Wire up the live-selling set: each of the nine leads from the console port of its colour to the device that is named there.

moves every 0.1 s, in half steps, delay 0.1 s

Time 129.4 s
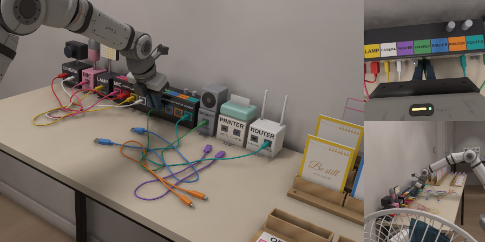C524 R486617529526588538583500444009e422531434

hold
hold
R500502497500500500510
R500502497500500500508
hold
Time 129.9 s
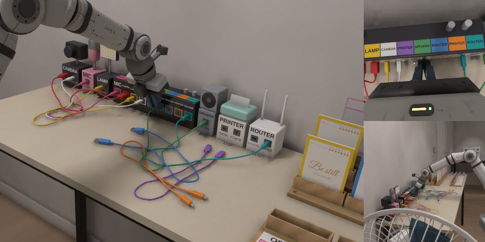C524 R486617529527588539583500444009e422531434

hold
R500498500
hold
R499488496
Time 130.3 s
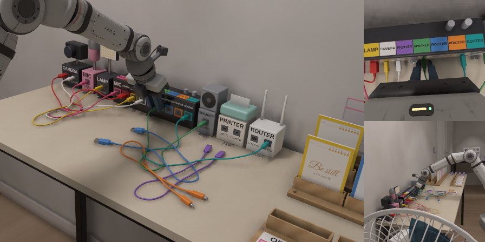C524 R486617528527588539583500444017e422531434

R495464483
R504444462500498500513
R528446435500496500500
R559464416500490500500
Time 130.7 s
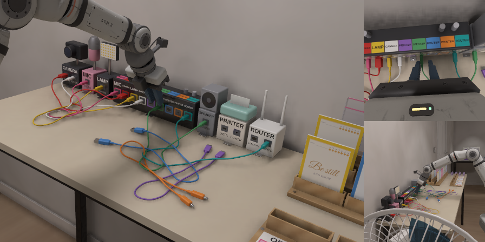C524 R488608521526588540584500445029e420527427

R579488408499482501500
R589506410499476501500
R590514412500472500500
R586514416500472500500
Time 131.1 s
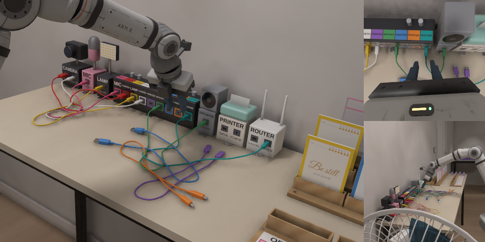C524 R506608502519588543591500459030e427527419

R577514424499478499500
R566518436499484499500
R553520448499488499500
R539520463
